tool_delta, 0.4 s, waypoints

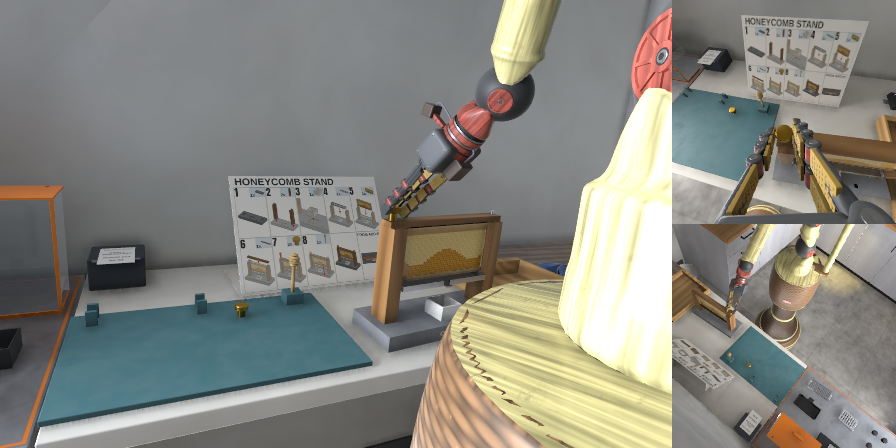R 128 150 814, -42 74 53, 78 0 62, 26. Base. Camera 1272, 2 24 97, 100 -7 0

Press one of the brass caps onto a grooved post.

R499499500500501500514 B500500500
